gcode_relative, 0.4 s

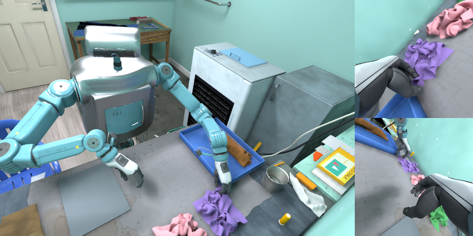R 499 -107 100, 11 8 -99, 81 57 14, 45, tips 15 17 125, 21 77 126, 4 77 126. L 665 228 22, 3 0 -100, -99 14 -3, 25, tips 15 -27 124, 21 -67 125, 4 -66 125. Base. Camera 945 -253 814, -62 46 -64, 53 84 9

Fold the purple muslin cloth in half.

T1 G91 G1 X0.0 Y0.0 Z0.0 A0.0 B0.0 C0.0 S45.3
T2 G91 G1 X0.0 Y0.0 Z0.0 A0.0 B0.0 C0.0 S8.2
T2 M100 (thumb) 0.6 -6.3 -1.8
T2 M100 (index) 0.0 4.2 -1.5
T2 M100 (middle) 0.0 2.7 -0.5
